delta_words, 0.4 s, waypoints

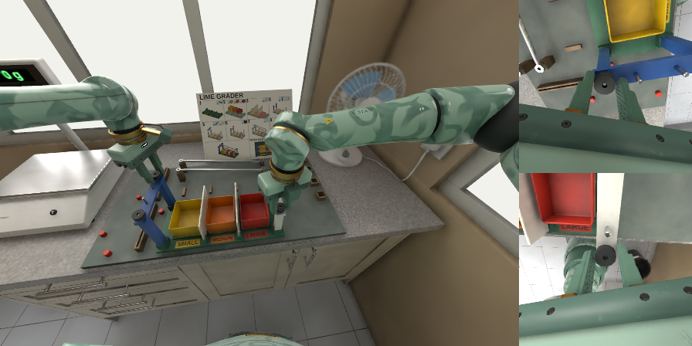R 55 377 264, 0 100 0, 91 0 41, 31. L -297 345 349, 0 100 0, -28 0 -96, 31. Base. Camera 533, 0 70 72, 100 0 0

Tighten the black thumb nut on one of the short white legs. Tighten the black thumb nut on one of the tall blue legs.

R away 1 tipaway 0 close 31 L right 0 close 31 B500500500
